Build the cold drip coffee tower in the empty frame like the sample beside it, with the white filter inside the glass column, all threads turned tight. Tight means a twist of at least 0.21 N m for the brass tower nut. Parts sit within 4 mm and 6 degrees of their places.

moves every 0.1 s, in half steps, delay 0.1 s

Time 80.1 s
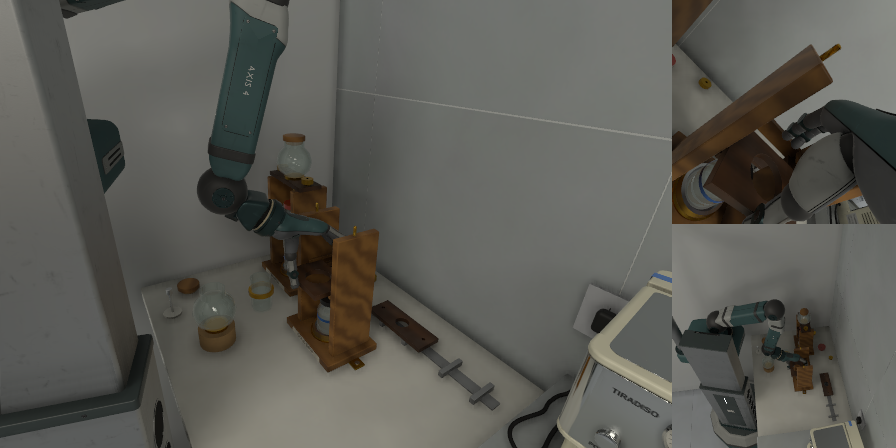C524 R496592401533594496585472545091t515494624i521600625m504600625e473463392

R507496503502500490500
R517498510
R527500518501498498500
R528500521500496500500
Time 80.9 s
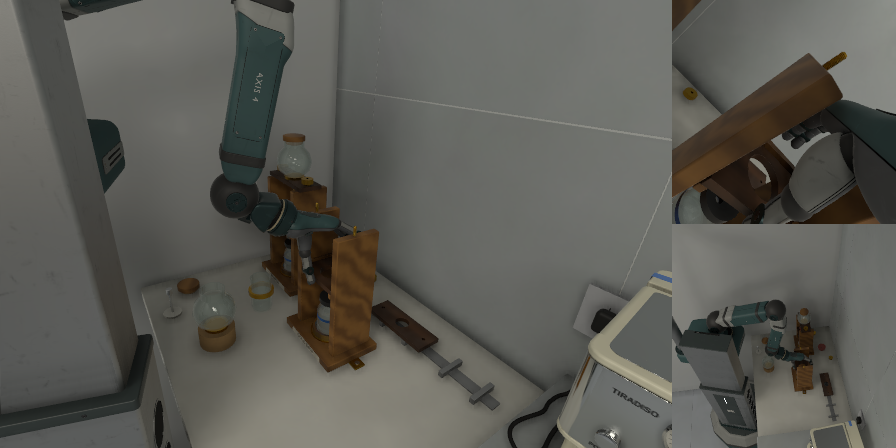C524 R503592405538593498582468546091t515494624i521600625m504600625e473464393

R496490498
R491480496
R490466493
R488458492
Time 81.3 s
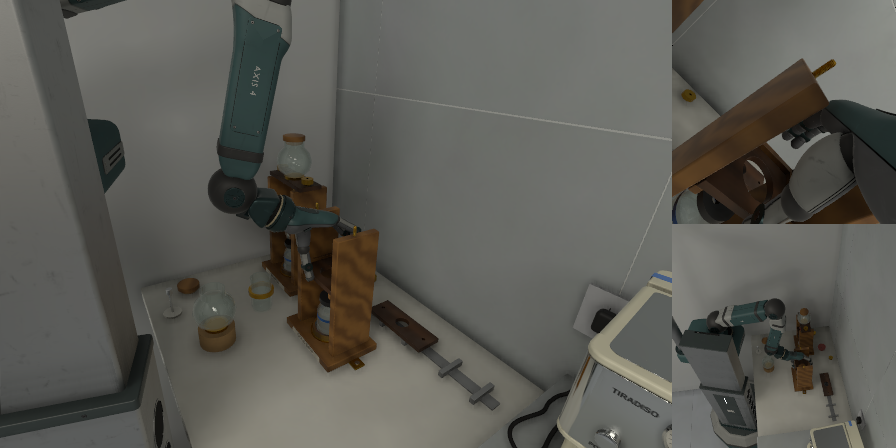C524 R501588405538593497583468546091t515494624i521600625m504600625e471460393

R492462494
R495472496500500500500
R499484497
hold
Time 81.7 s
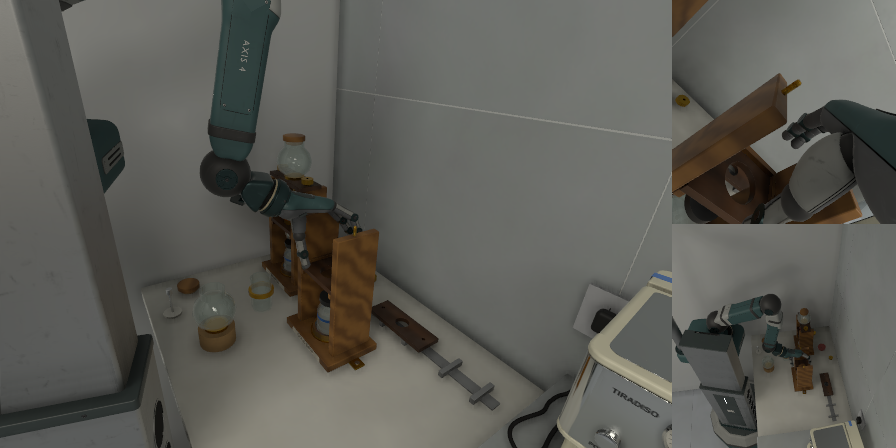C524 R500582404538593497583468546091t515494624i521600625m504600625e468454392

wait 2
Rm500499500
Rt500499500i499502500m500486498
Rt500497499i497504499m500458484
Rt500495499i495505499m501448461
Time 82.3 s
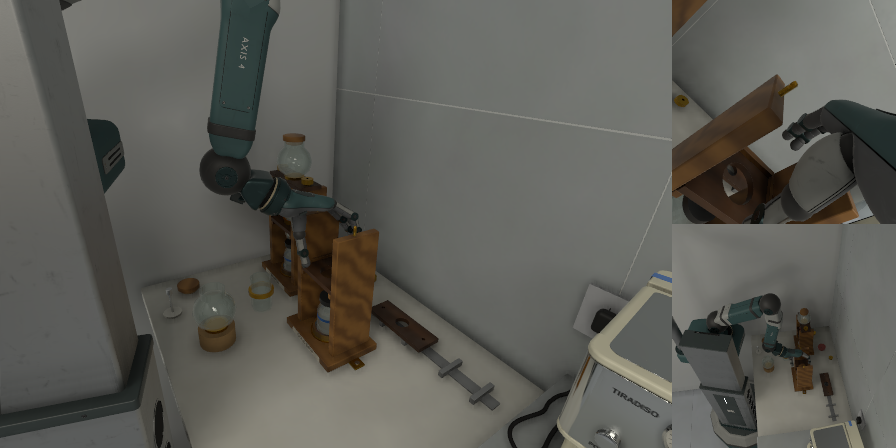C524 R500582404538593497583468546085t515493624i520602625m504583622e467453391

Rt500495499m502461454
Rm502484465
hold
hold
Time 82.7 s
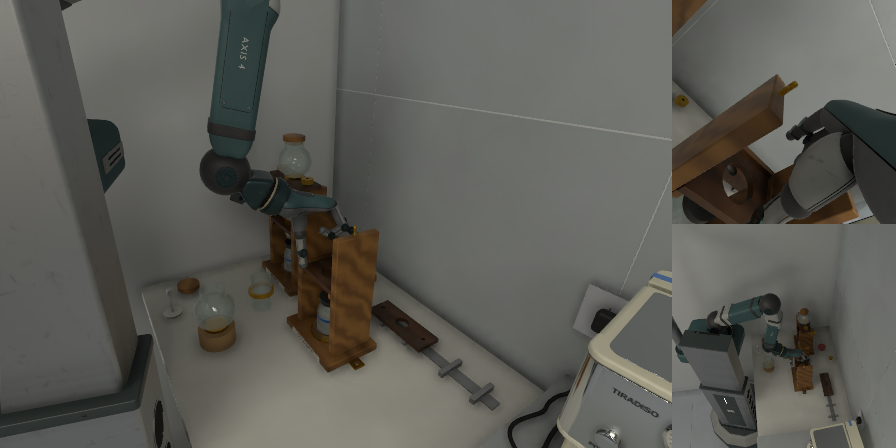C524 R500582404538593497583468546071t515488623i516604624m506544576e467453391

Ri499502499
R505500502499500502500
R514500508498498505500
R526498516494496513500
R539498526491494520500i500503499
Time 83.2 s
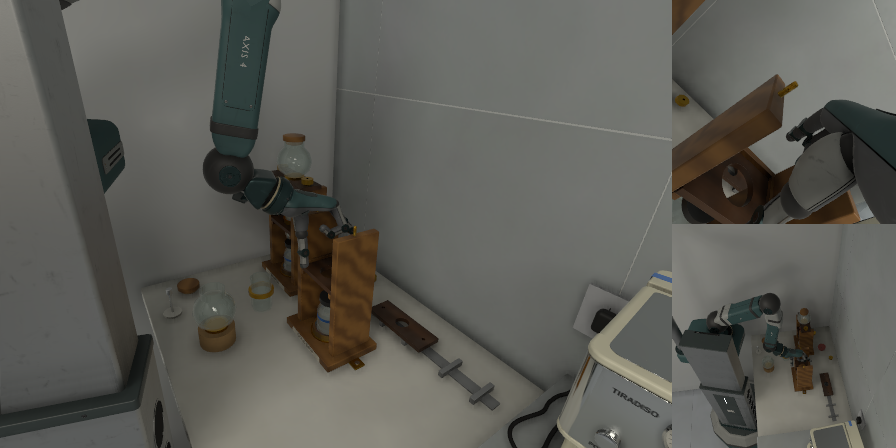C524 R502582405535594496583471547071t515488623i515603625m506544575e466451391

R552500536489492526500
R558502546485490528500
R559506550484488532500
R558510552484488532500
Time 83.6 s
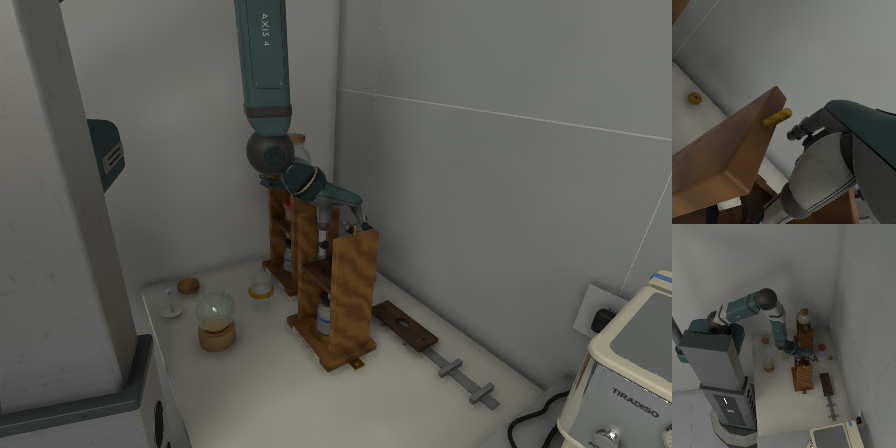C524 R512582412518598489584491554072t515488623i515605624m506544575e462447393

R552516556484488532500
R542522563484486532500
R526528569484484530500
R514534572484482530500
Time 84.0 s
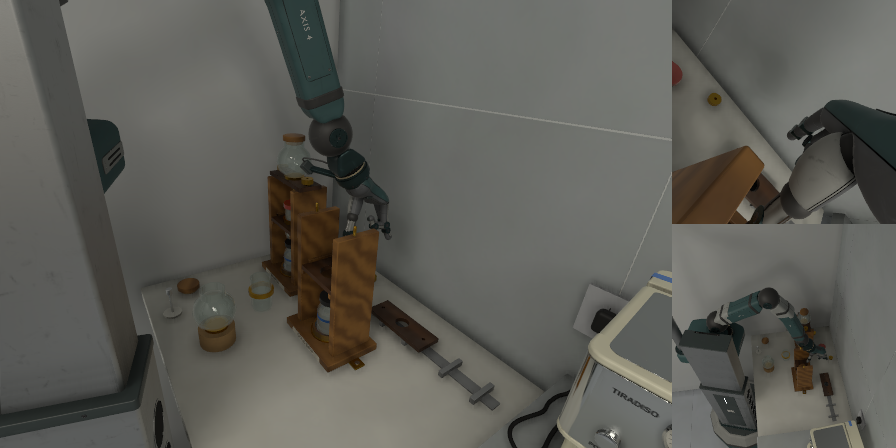C524 R522586424497597478577517562072t515488623i515605624m506544575e465454399

R503538576483480528500
R494540576483480528500
R486540577484480526500
R479542576484480526500
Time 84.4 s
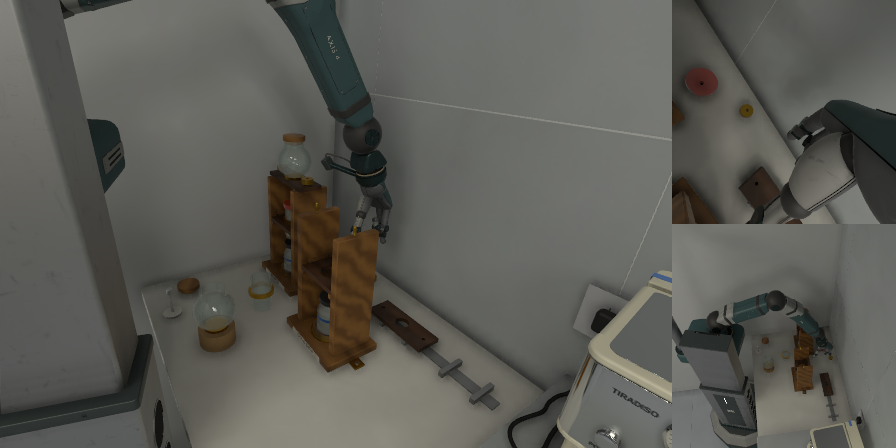C524 R522594438481592465562539568072t515488623i515605624m506544575e467468409

R474544574484480526500
R470548572482480525500
R465552563483480523500
R459554552485480519500
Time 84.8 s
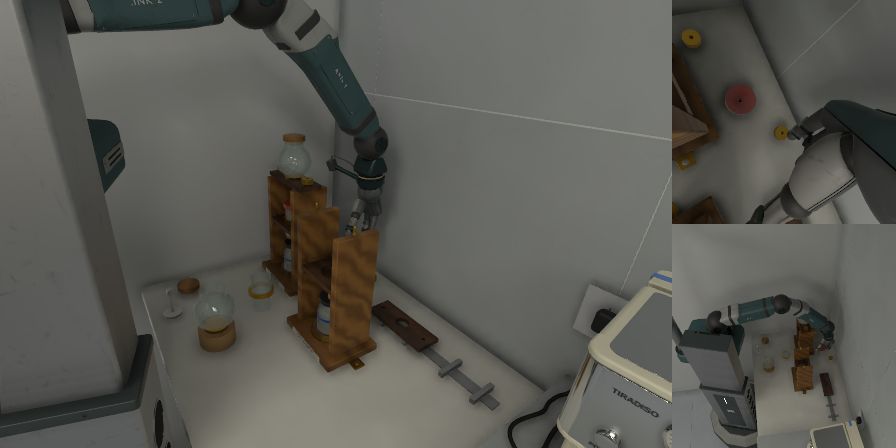C524 R516603453471582450543558570072t515488623i515605624m506544575e467488419

R460546537488484517500
R468536523491488511500
R480522511496492505500
R492510503
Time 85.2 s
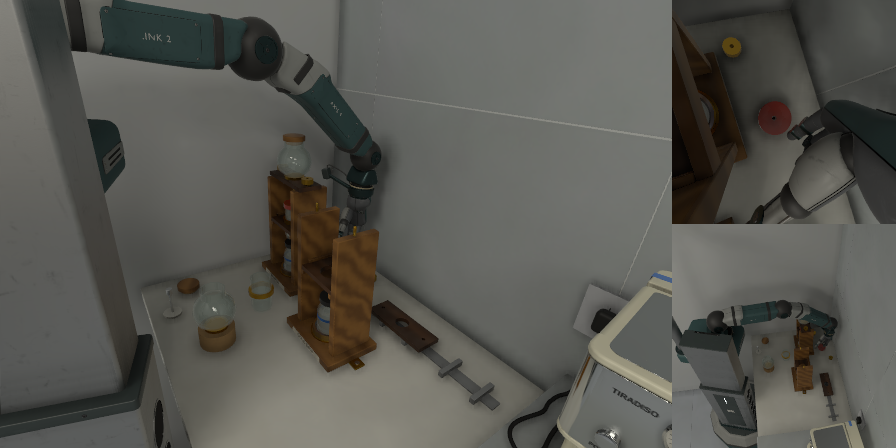C524 R508612459469574440528567568072t515488623i515605624m506544575e464501424

R498502499500500500500
R500500500
hold
hold
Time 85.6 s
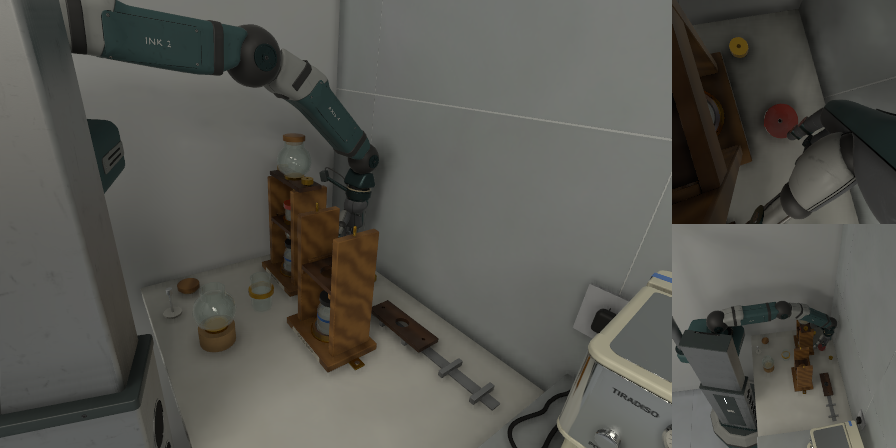C524 R507612460469574440528567569072t515488623i515605624m506544575e464502424

R496510505
R491522509500498500500
R491534511500496500500
R492536508500494500500
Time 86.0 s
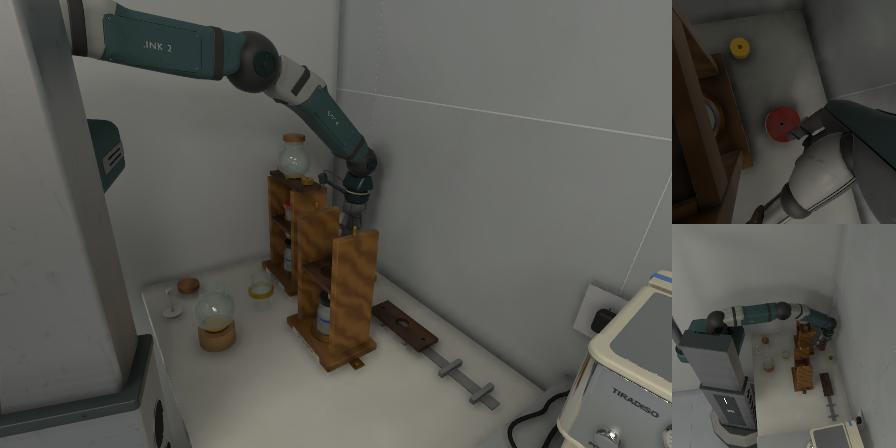C524 R506616461470574440527567569072t515488623i515605624m506544575e463506425

R496530505
R499522502
R502514496
R504506491500504500500
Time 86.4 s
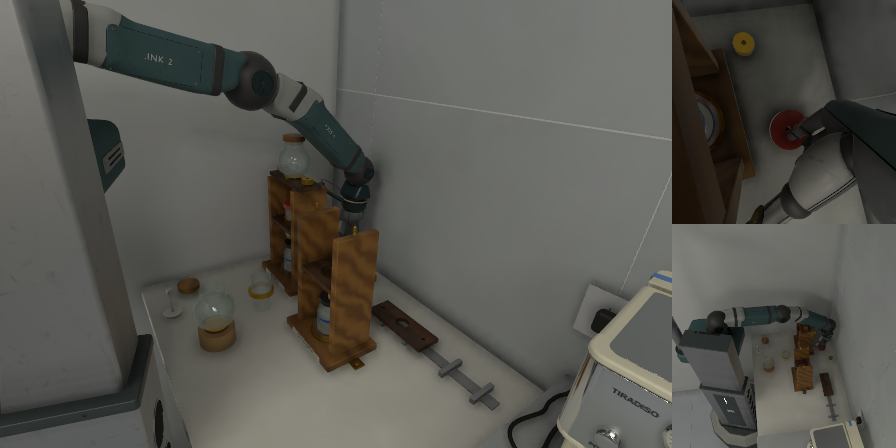C524 R506621462471574439526567569072t515488623i515605624m506544575e462512424

R507504484500510500500
R509504480498516499500
R510502478497518501500
R508502477497520501500i500502499
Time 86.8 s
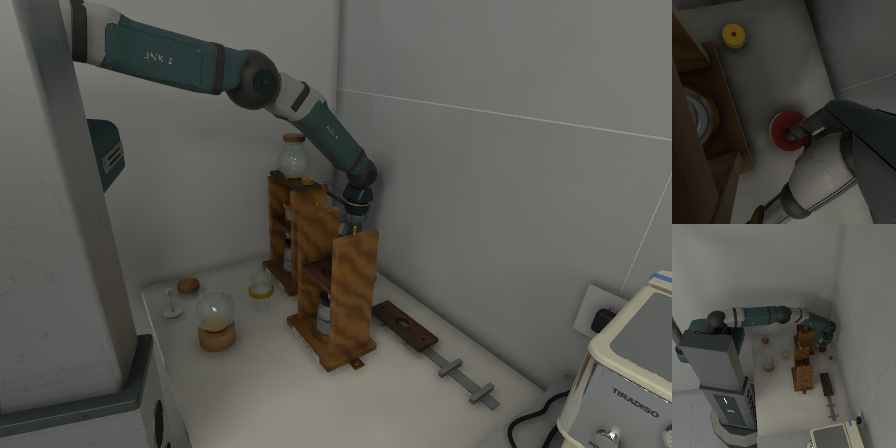C524 R507621458466574442532567566072t515488623i516604624m506544575e464511423

R508502477497520501500
R508502477498520499500
R508502477498520499500i499504499
R507500479497520501500i499505498
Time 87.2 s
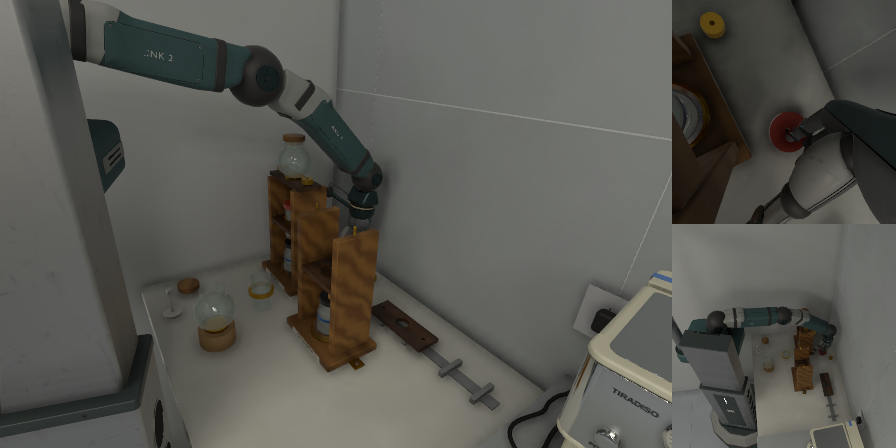C524 R509622454458574447542568561071t515488623i516603625m506544575e466509420

R507500479497518501500i499506498
R508502482498518499500
R508502482498520499500
R508502482497520501500
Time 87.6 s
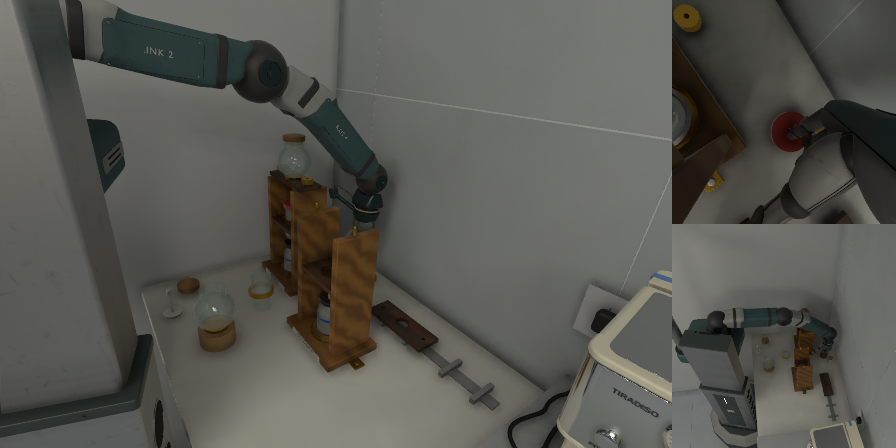C524 R511621451452573452550568554073t515488623i515606623m506544575e468507418

R508502482497520501500
R508502482498520499500
R508502482498520499500
R510502483498518499500
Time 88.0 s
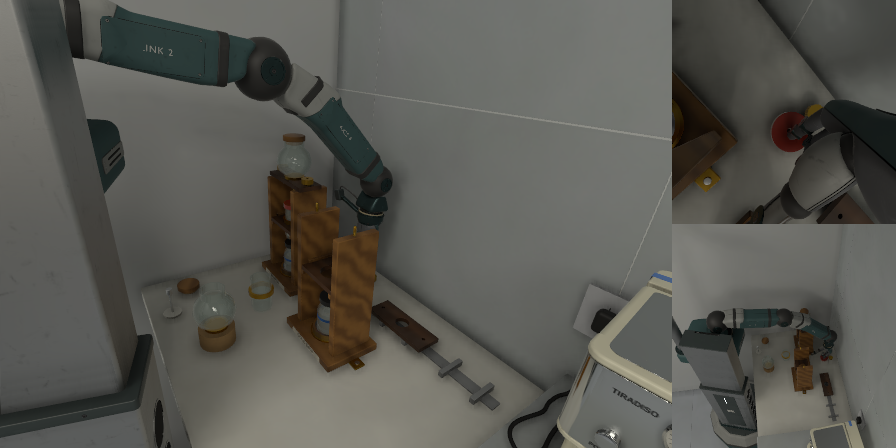C524 R512621447446573458557568546072t515488623i515606624m506544575e470506416

R512502483498518499500
R512502483498520499500
R512502483498520499500
R513502482498520499500
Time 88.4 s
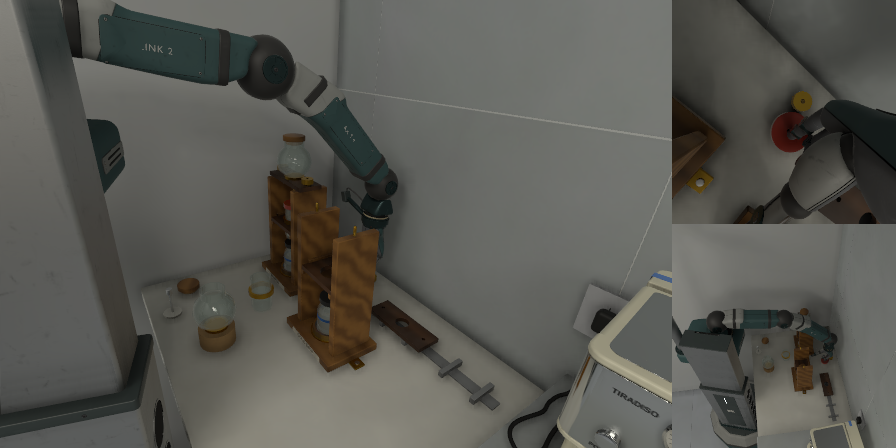C524 R515621444442574465563568538072t515488623i515606624m506544575e471506413

R513502482499520497500i499502499
R514502482499518497500
R517502481501518498500
R521502483501518498500
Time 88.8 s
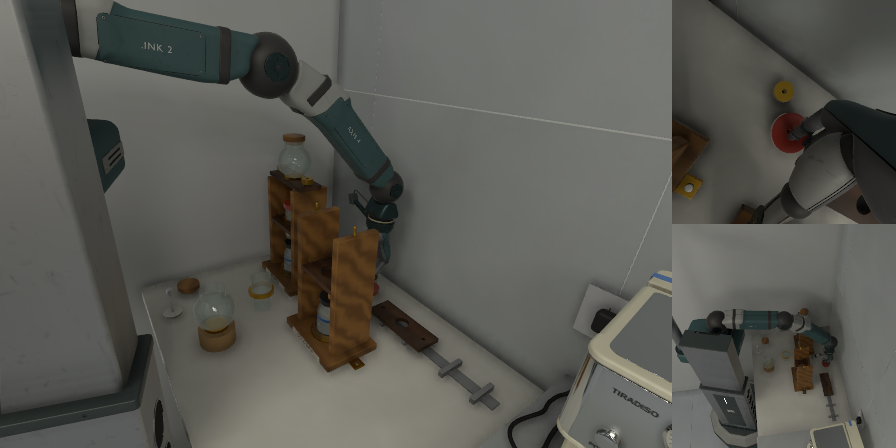C524 R518622441439575473569566529072t515488623i515605624m506544575e473505410

R521502483502518496500i500503499
R518502484502518496500
R513502486501514498500i500504499
R510500493501508498500
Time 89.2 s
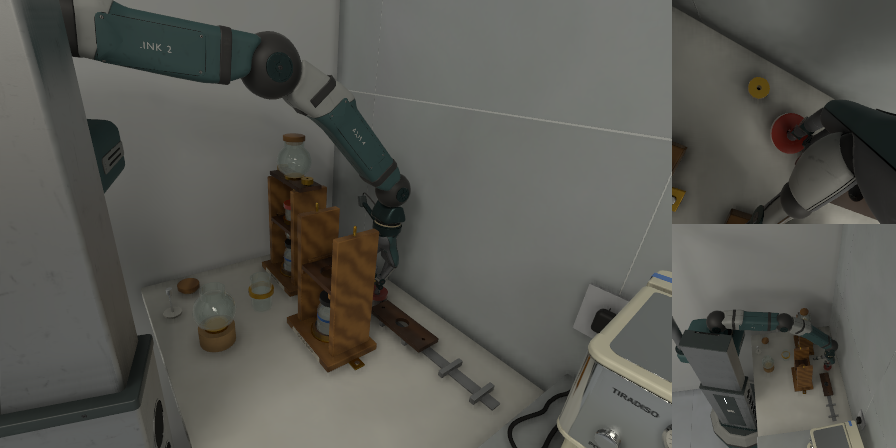C524 R522622438438577481574564521072t515488623i515606624m506544575e474505408

R503488497501506498500
R497472501i501503499
R496464500500504500500i500501500
R496466498501506498500i500499500
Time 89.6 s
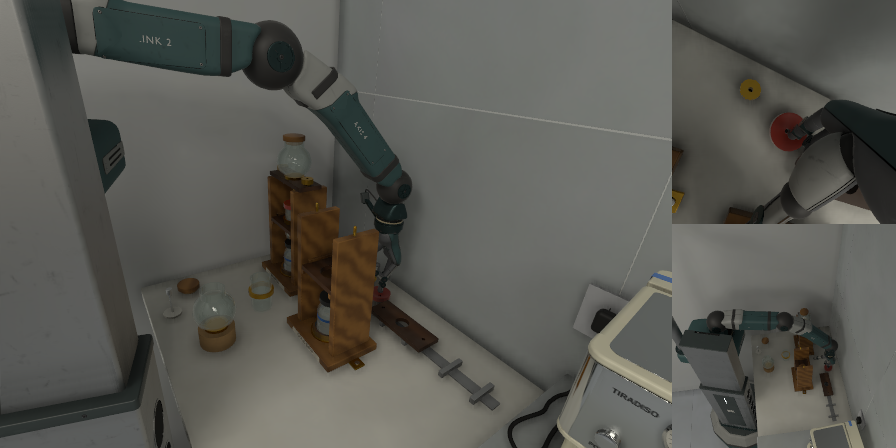C524 R522618438439577484575563518073t515488623i515607623m506544575e475499408

R502476486501512498500
R509488469501518498500
R515494452502526496500
R520494441502532496500
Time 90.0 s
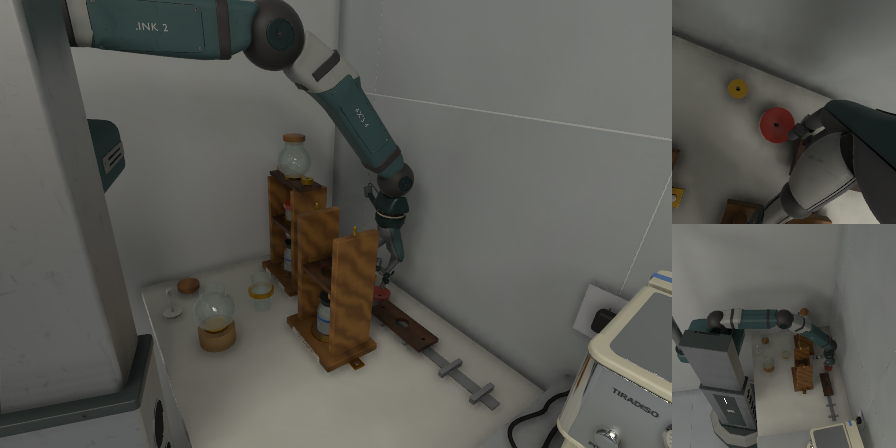C524 R523614432439579492578562509072t515488623i515605623m506544575e476493404

R520494435502534496500
R520494435502534495500
R522500442502532495500
R522506451502526496500
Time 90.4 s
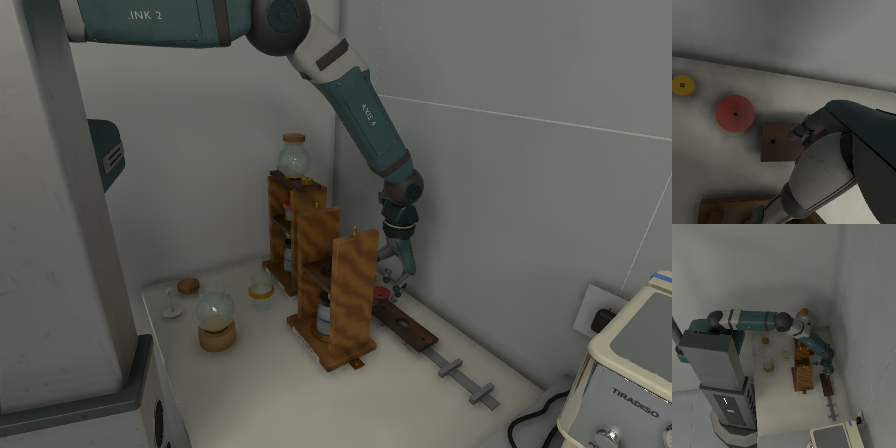C524 R528613420442581508580559491072t515488623i515605623m506544575e479488396

R520510461501520498500
R516508470500514500500
R509504484
R502502495500502500500
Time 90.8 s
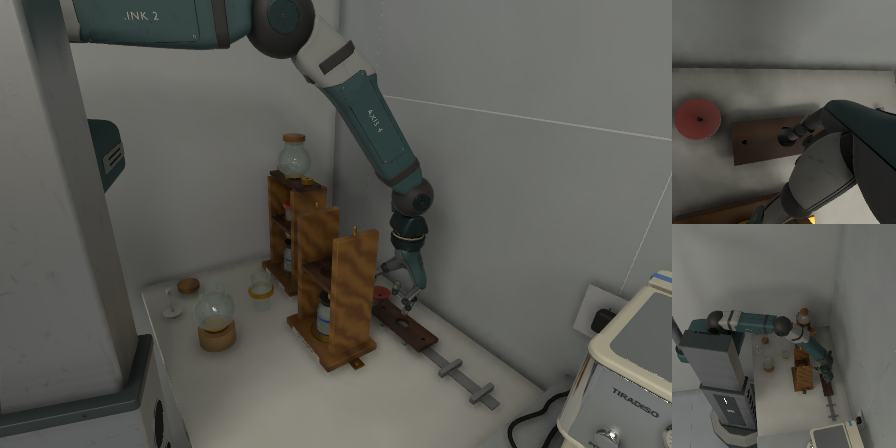C524 R531615414443581514579559482072t515488623i515605623m506544575e480490392

hold
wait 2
R500502500
R500508500
R498516499
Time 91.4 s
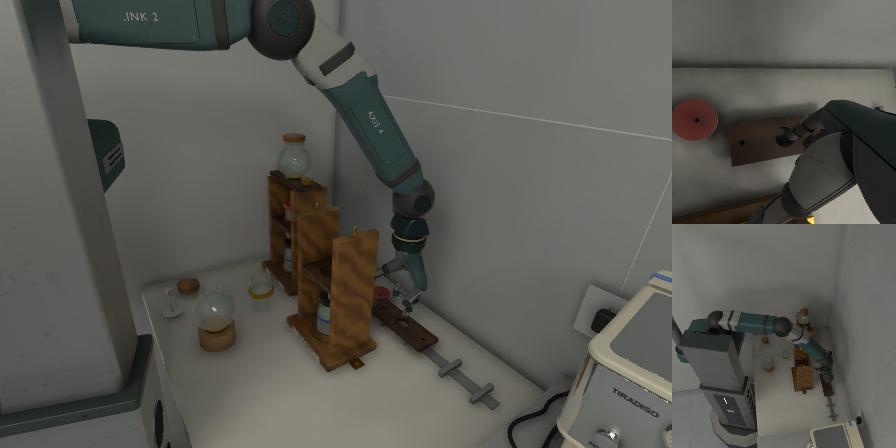C524 R531615414443581514579558482072t515488623i515605623m506544575e480490392

R498522499
R500524500
R500522500
R502518501
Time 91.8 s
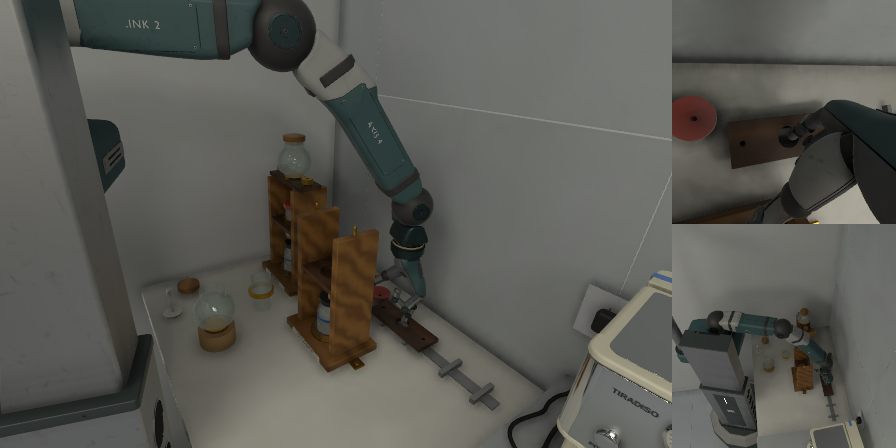C524 R531620414443581514579559482072t515488623i515605623m506544575e481494392

R509510500501500498500
R517504497501502498500
R527500494
R531500494501504498500
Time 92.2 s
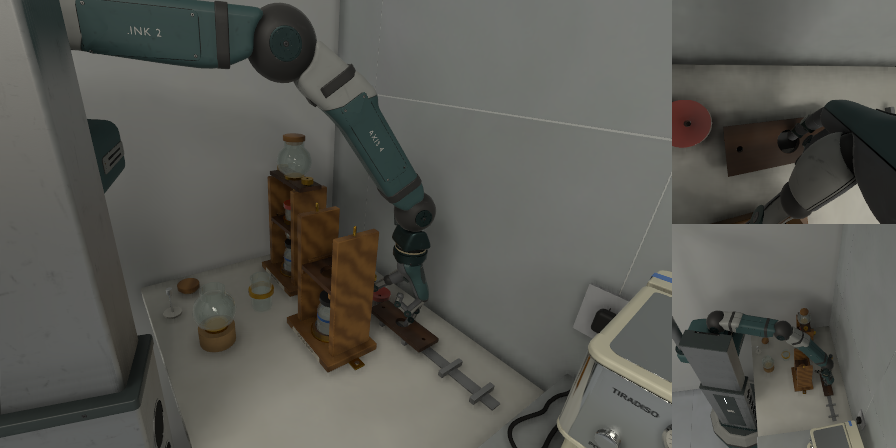C524 R535622413444582515579558482072t515488623i515605623m506544575e481498391

R529500493
R524500495502502496500
R510498498
R497496501
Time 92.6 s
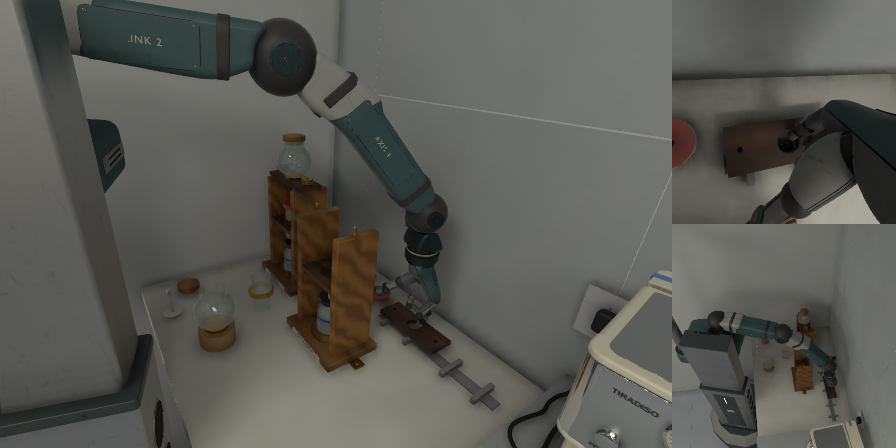C524 R539622412446582516580557481072t515488623i515605623m506544575e481502390

R496488500
R497482501
R500470500
R497464501
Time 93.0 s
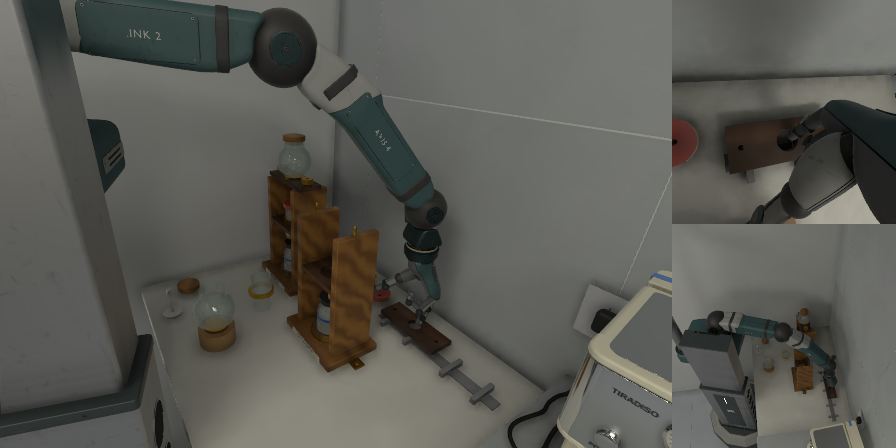C524 R539618412446582516580557481072t515488623i515605623m506544575e481497390

R500466500
R500474500
R500486500
hold
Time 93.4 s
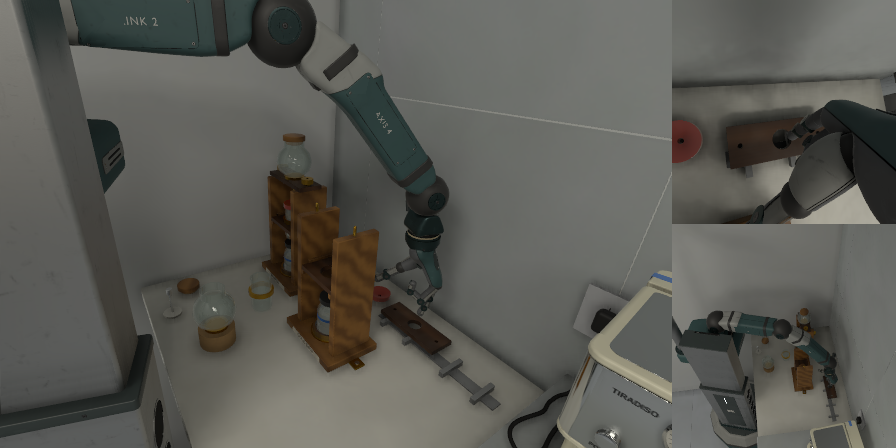C524 R539613412446583516580556481072t515488623i515605623m506544575e481492390

hold
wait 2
R500486500
R497468501500498500500
R489448504500494496500
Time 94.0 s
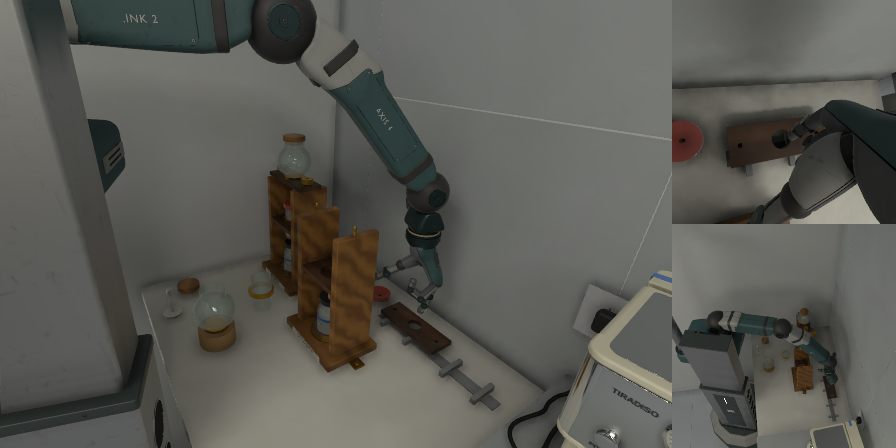C524 R539610413446582516580556481072t515488623i515605623m506544575e481489390

R477432507502488490500
R466414513503480484500
R458402516502476481500
R454396519503474479500
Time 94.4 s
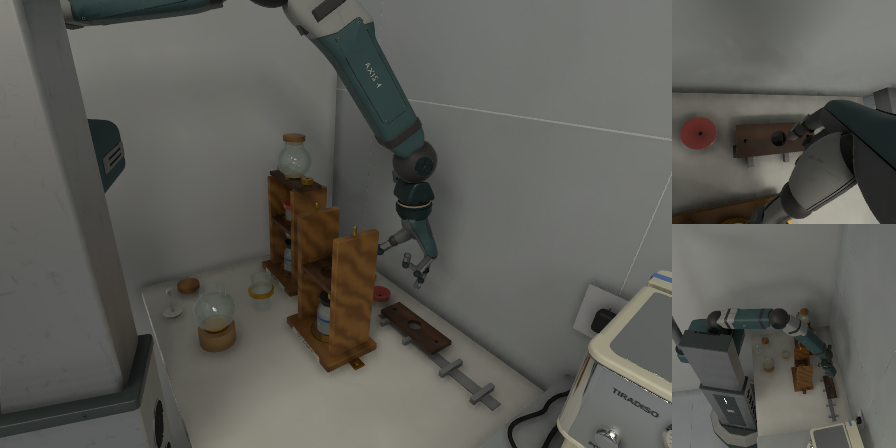C524 R533593415453588511588548492072t515488623i515605623m506544575e475468391

R452396518503474479500
R451400522501472478500
R447406525501472478500
R442418531500472480500
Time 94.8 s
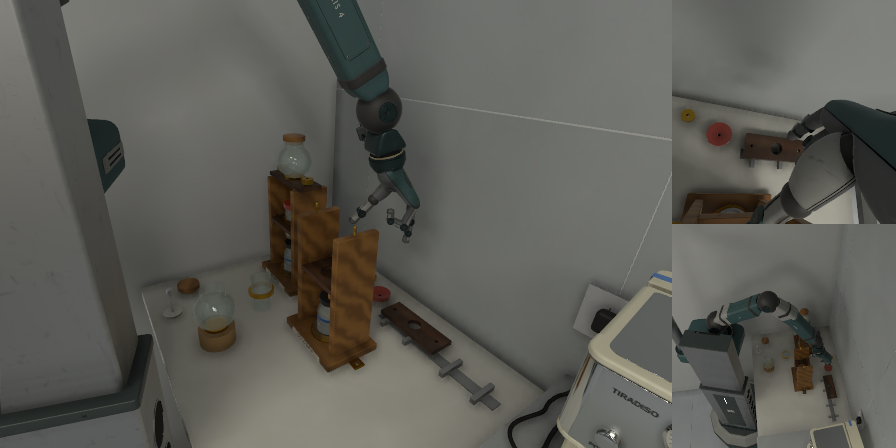C524 R523573419467594505594532511072t515488623i515605623m506544575e461445391

R438432536502472481500
R435446539502472481500
R427456540503470479500
R422466538503470479500
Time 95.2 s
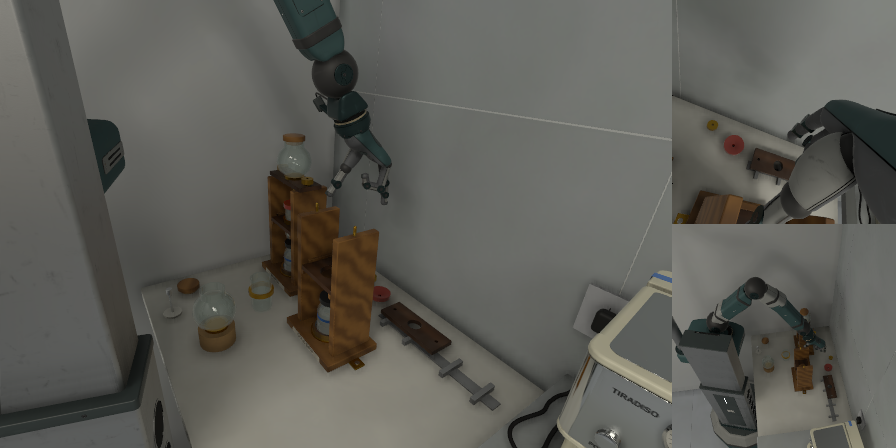C524 R510561425481598500593518531072t515488623i515605623m506544575e447432391

R419474534503470479500
R423482529503474479500
R432486525504476482500
R450490519501482487500
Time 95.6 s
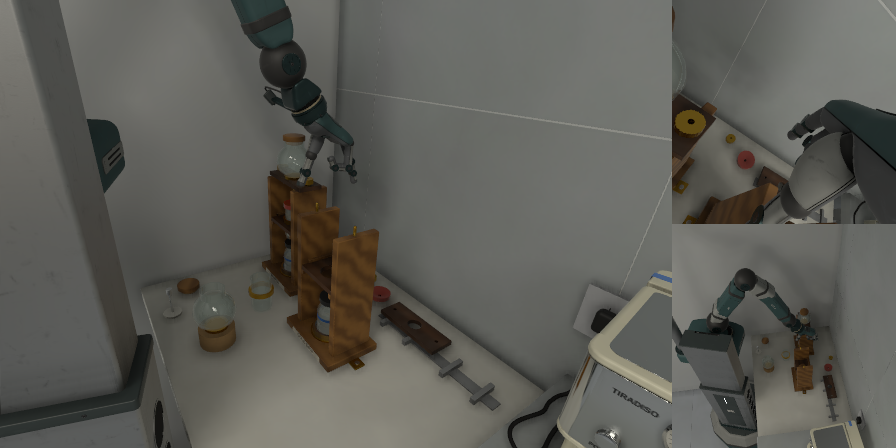C524 R495556431497600500587503549072t515488623i515605623m506544575e437426392

R467494514501488492500
R483498508
R494500504500498500500
hold
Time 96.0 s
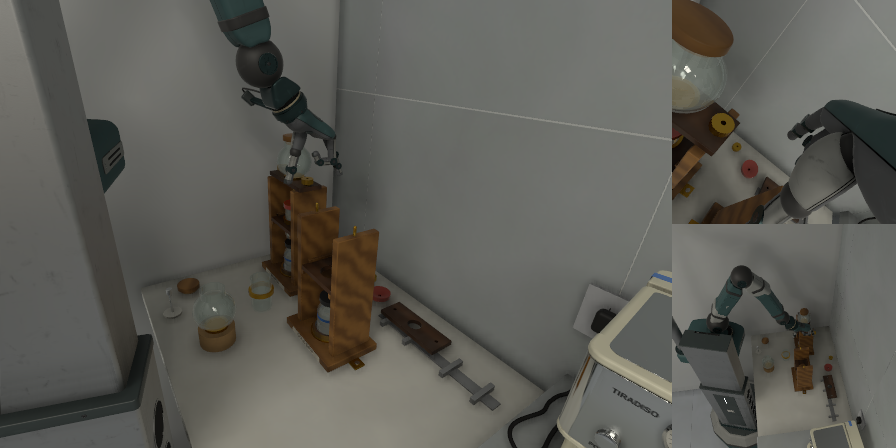C524 R491555432501600500585499553072t515488623i515605623m506544575e435425392

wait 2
Ri501500500m500499503
Ri503500501m499505522
Ri505501501m498528544
Ri505500501m497552545
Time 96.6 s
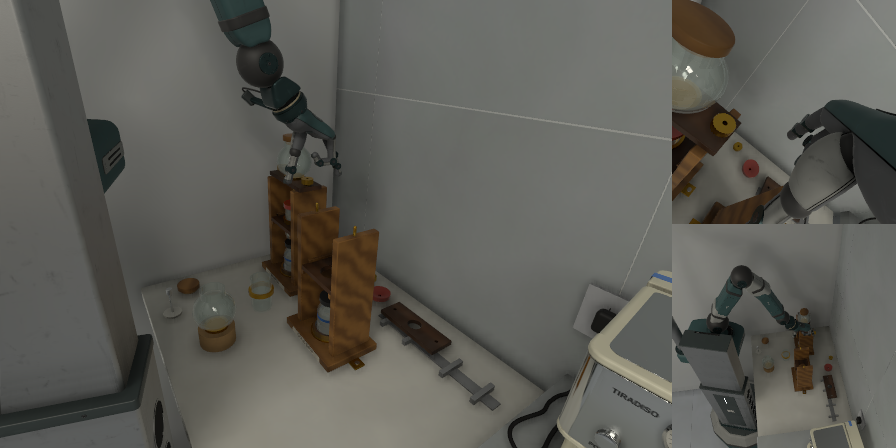C524 R491555433500600500584500554073t515488623i517606624m507544588e434425392

Rm496552528
Rm501536509
Rm501519500
hold
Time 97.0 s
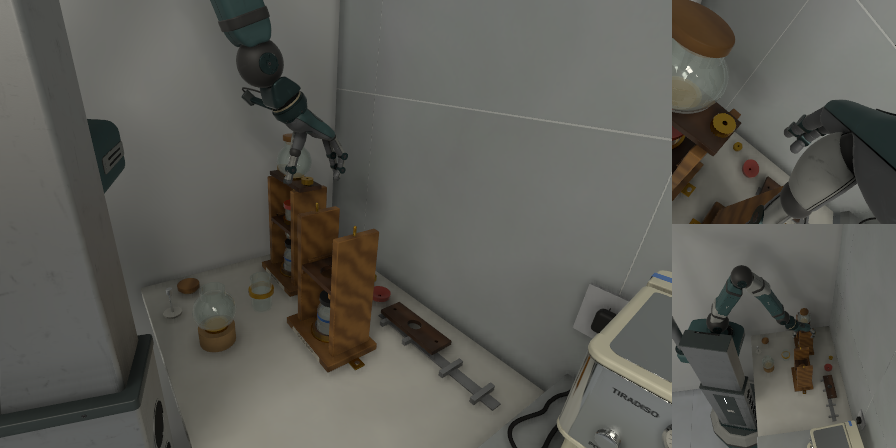C524 R491555433500600500584500554096t515488623i521605624m502597626e434425392

B499500499
B491500494
B476500483
B460501471
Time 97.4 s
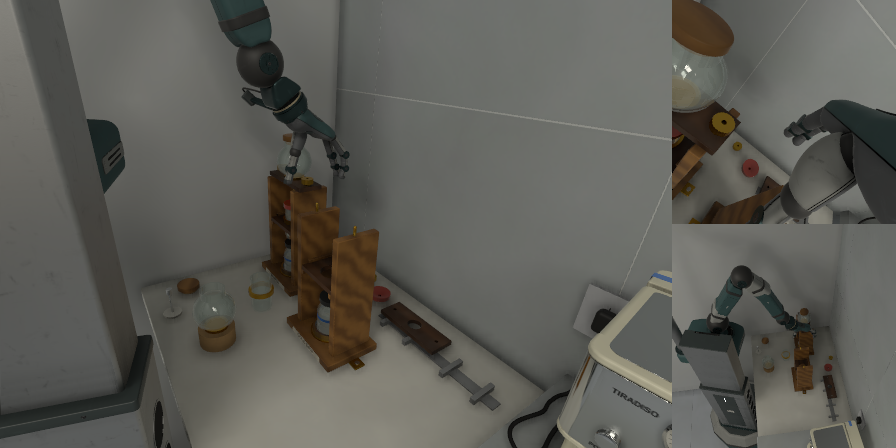C524 R492556430500600500585500553096t515488623i521605624m504606625e436425388

B449502463
B445502461
B449502465
B459501472
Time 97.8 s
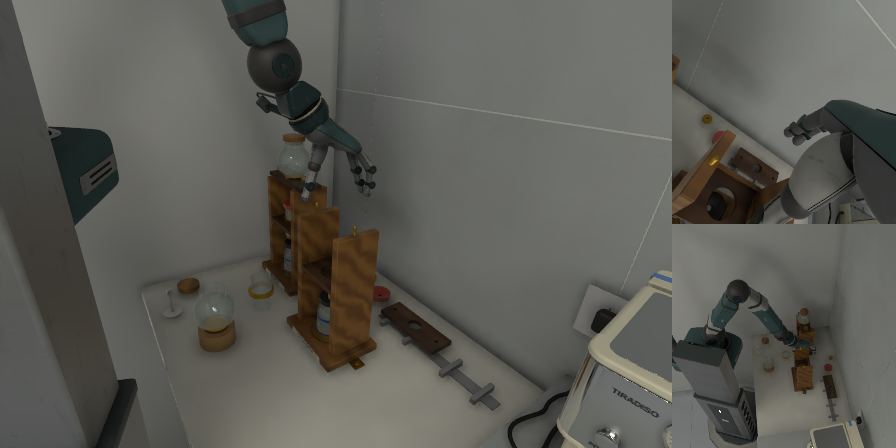C524 R505555399500600500590500544096t515488623i521605624m504606625e445425363

B474501483
B488500494
B487500499
B473500501
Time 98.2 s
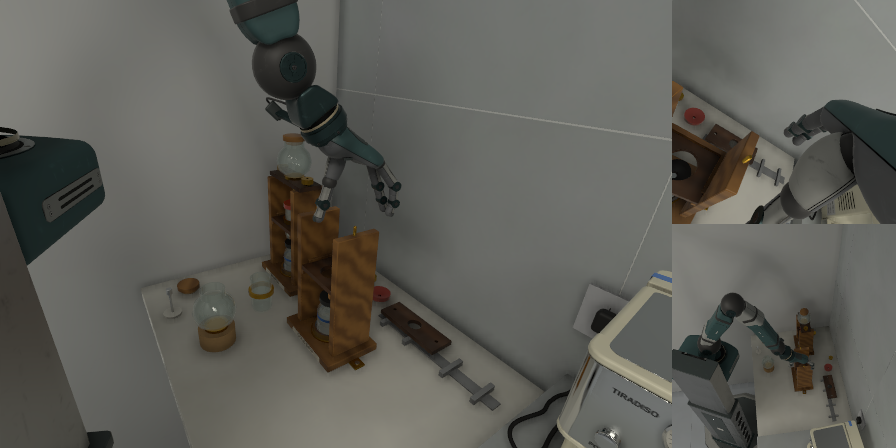C524 R509555386500600500592500540096t515488623i521605624m504606625e447425354

B457500500
B448500500
B447500500
B454500500
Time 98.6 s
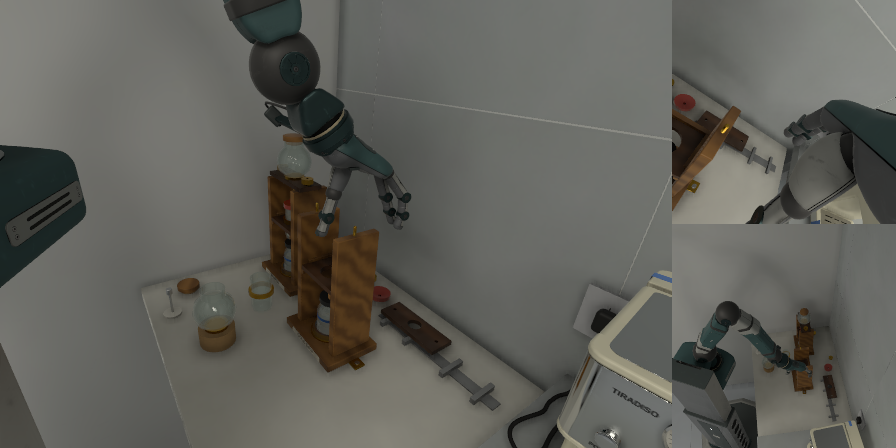C524 R511555370500600500592500540096t515488623i521605624m504606625e449425340

B467500500
B484500500
hold
hold
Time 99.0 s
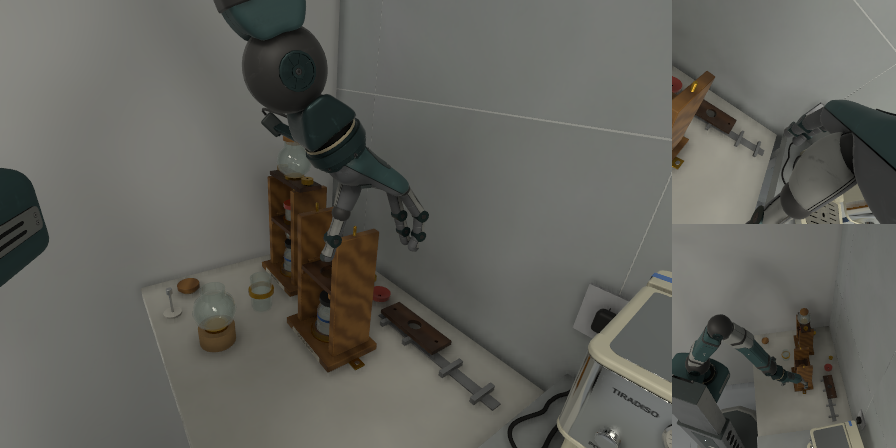C524 R513555356500600500592500540096t515488623i521605624m504606625e451425326

hold
hold
hold
hold
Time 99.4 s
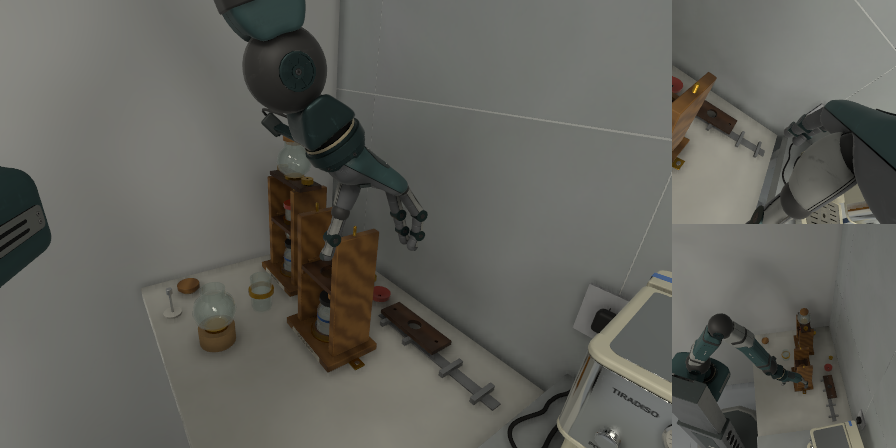C524 R513555357500600500592500540096t515488623i521605624m504606625e451425326

hold
hold
hold
hold
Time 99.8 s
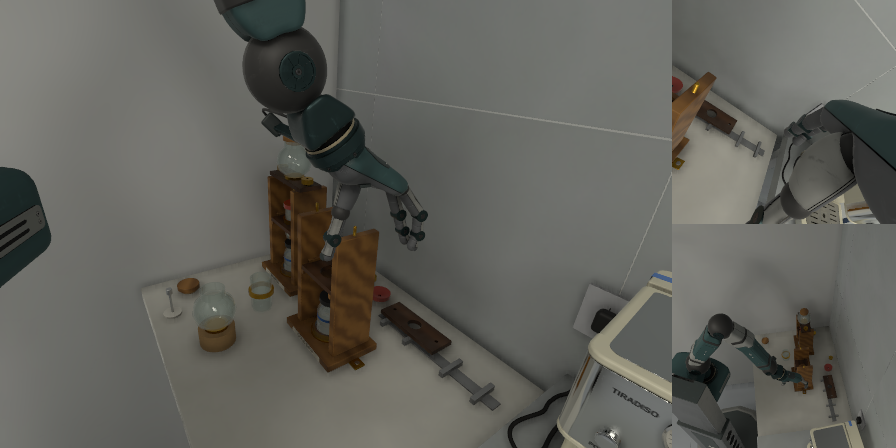C524 R513555357500600500592500540096t515488623i521605624m504606625e451425326

R488504508500498500500t500510501i500490501m500489500
R474508515500494500500t500511501i500489501m500488500
R451514526500488500500t500513501i500488500m500488500
R435520539499482502500t500505500i500496500m500495500
